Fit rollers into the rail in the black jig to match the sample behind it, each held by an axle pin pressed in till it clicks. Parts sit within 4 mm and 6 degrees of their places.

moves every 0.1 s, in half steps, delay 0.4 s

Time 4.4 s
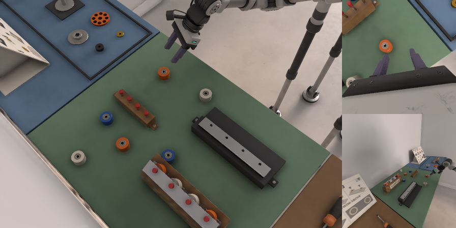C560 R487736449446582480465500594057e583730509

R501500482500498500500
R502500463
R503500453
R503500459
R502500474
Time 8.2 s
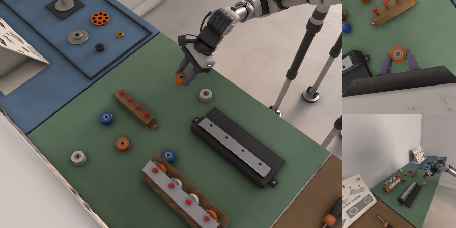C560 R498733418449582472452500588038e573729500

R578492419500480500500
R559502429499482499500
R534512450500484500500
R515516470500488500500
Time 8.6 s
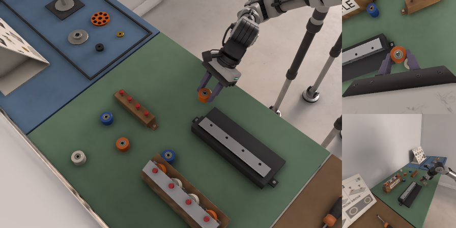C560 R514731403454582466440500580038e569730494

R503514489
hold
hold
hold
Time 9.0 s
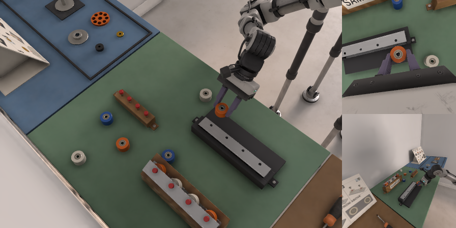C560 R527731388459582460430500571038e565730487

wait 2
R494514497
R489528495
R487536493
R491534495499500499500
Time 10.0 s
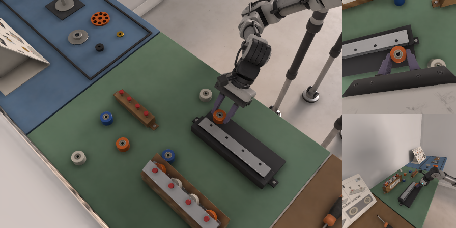C560 R525738386460582459429500570038e567731487

hold
R500500500
hold
R500500500500500500510
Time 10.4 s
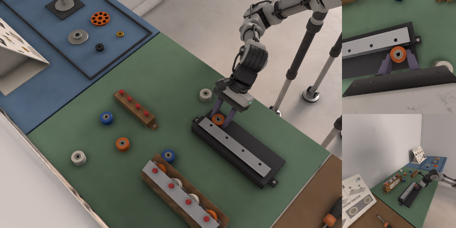C560 R524742385460582459429501570038e569733487

hold
hold
hold
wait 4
R506500506e506504500
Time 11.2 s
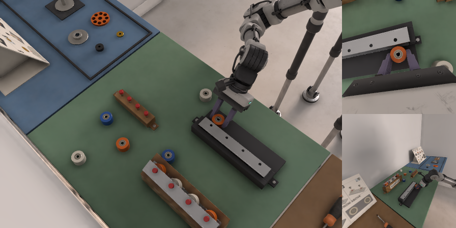C560 R524742385460582459429501570042e569733487

R514498514e514510508
R520498522e520510514
R523500522e522508518
R519500518e517506514
hold
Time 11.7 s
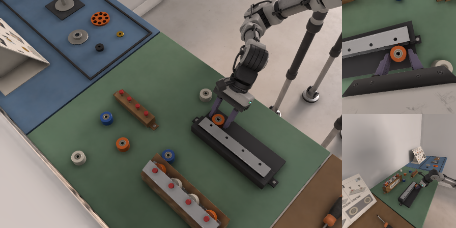C560 R525742386460582459429501570048e569734488

R503500503
hold
hold
R500500500500500500480
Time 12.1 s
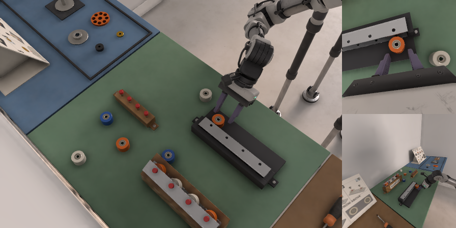C560 R529742389460582459429501570048e574736491

hold
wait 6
R499500499
R488500489
R477500478
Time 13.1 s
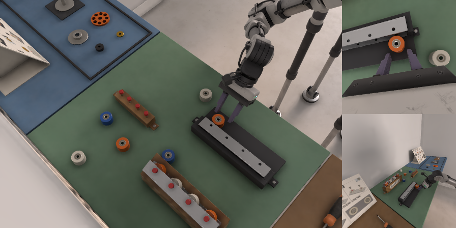C560 R529742390460582459429501570044e574736491

R473502471
R474502472
R480500481
R484500488
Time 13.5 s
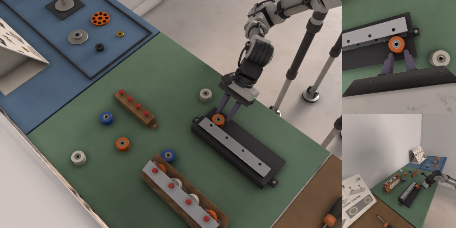C560 R529742390460582459429501570028e573735490

R493500493
hold
hold
hold
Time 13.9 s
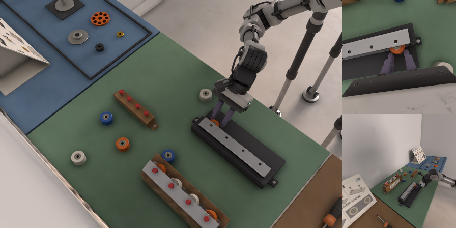C560 R524742384460582459429501570028e568733486

hold
R509476520501504499529
R514454544501508499500
R511452575503516500500
R502470596503520500500e525488560
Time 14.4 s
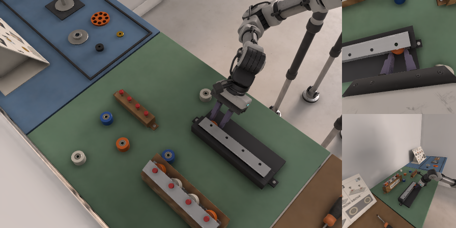C560 R522742383460582459429501570028e568733485

R498482609503522497500e533480579
R494490610503522497500
R489500589503520497500
R487512563503518497500
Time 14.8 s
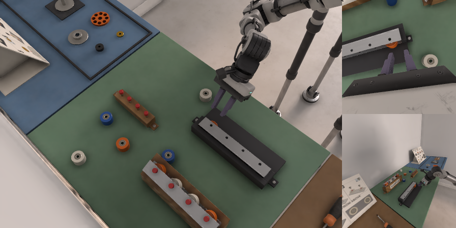C560 R524735393457582463434500575030e568732489

R491512533501512499500
hold
R499500501
hold
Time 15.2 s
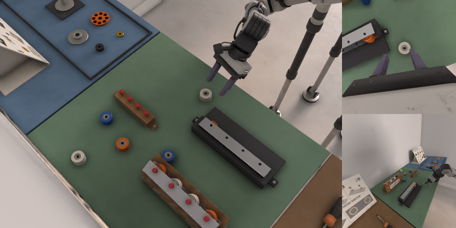C560 R523733413454583470446500584057e576729503

hold
hold
R491518495
R483534489
R479544488
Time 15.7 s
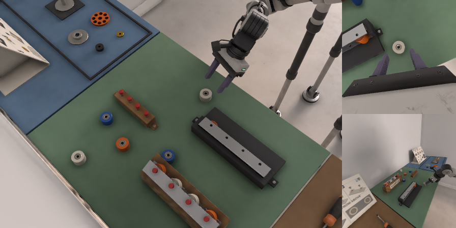C560 R522735416453584472449500586057e579730505

R480540489
R483536489500500500500
R484532490
R491520495
hold
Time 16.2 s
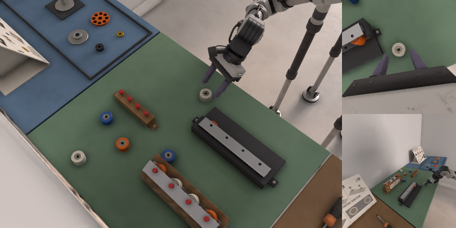C560 R519740414453584472449500586057e579731504

R500500500
hold
hold
R500500500500500500460
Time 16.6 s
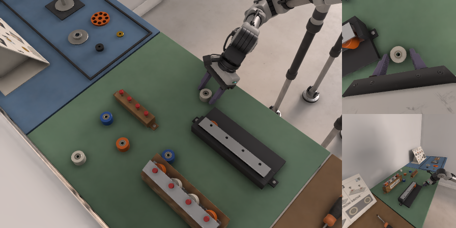C560 R516746412453584473449500586057e580733503

R500500500500500500460
R500500500500500500460
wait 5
R500500500500500500460
R500500500500500500490
R503486497500500500490
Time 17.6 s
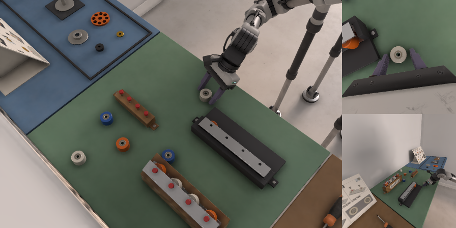C560 R516746412453584472449500586050e580733503

R505464491500498500490
R518452473500494500500e467488479
R537460441500488500500
R553476415500484500500
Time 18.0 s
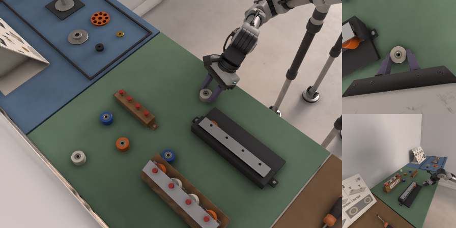C560 R516746412453584473449500586039e580733503

R560486403500482500500
R562488401500482500500
R562490401499482499500
R553496413500484500500e467500433
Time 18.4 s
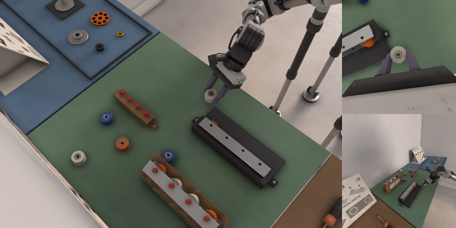C560 R521738404455584470444500583039e574731499

R538508428500486500500e481504448
R520514453500488500500
R507516473497492500500
R500512489
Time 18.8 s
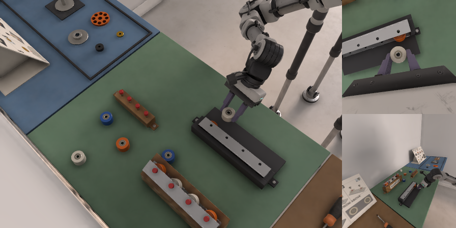C560 R533736385459584465435500576039e564729487

R500506497500498500500
hold
hold
R500500500
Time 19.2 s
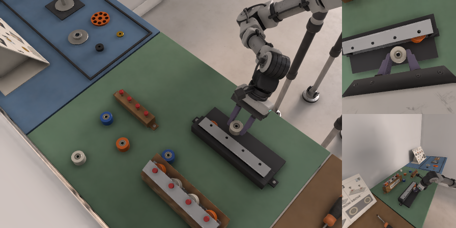C560 R537739376462584462430500571039e562729479

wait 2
R494506494
R490514490
R490518490499500501500
R493514493
R496508496
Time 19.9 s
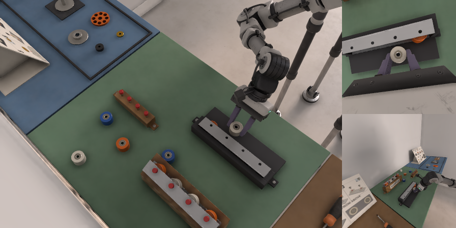C560 R537739376462584462429500571039e562730479

hold
hold
hold
R500500500500500500510
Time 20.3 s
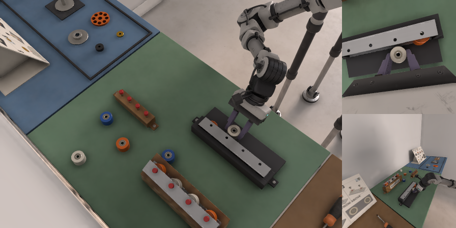C560 R535742374461584461429500571039e562730479

R500500500500500500509
hold
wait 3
R506500506
R516500515
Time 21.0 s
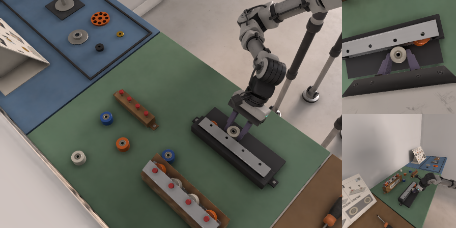C560 R535743374461584461429500571040e562730479

R525500524
R523500525
R519500518
hold
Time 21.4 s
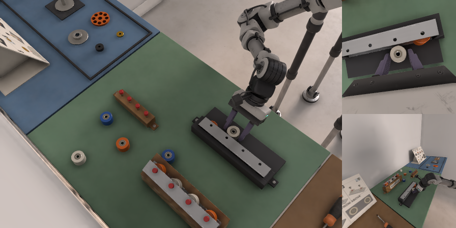C560 R536743375461584461429500571048e563730479

hold
hold
R500500500500500500480
hold
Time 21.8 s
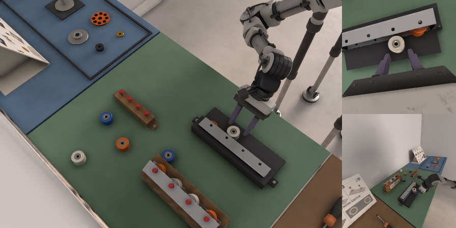C560 R540743379461584461429500571048e565732483

hold
hold
R499500499
R488500489
R477500478
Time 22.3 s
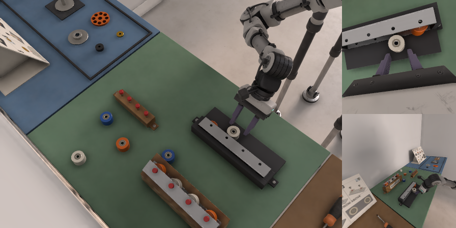C560 R540743379461584461429500571038e565732483

R471500472
R473500474e485496475
R480500481
R486500486
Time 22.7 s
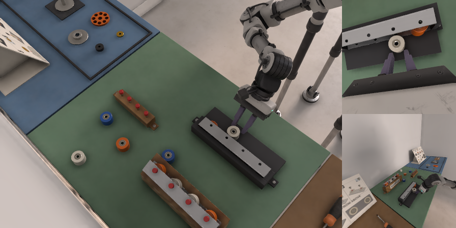C560 R539743378461584461429500571028e565731483

hold
R497500497
hold
hold
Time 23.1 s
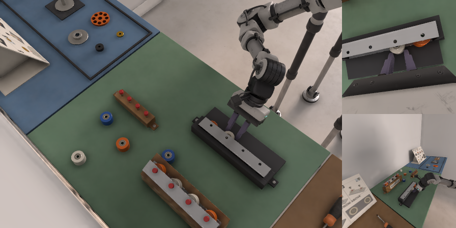C560 R534742373461584461429500571028e562730478

hold
R500472506500500500529
R495444509
R469430498499500501500
R442436480497500503500
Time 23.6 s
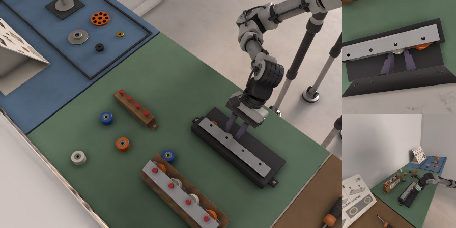C560 R533742372461584461429500571028e561730477

R420442468
R414444465497500503500
R414446465
R416446464497498503500
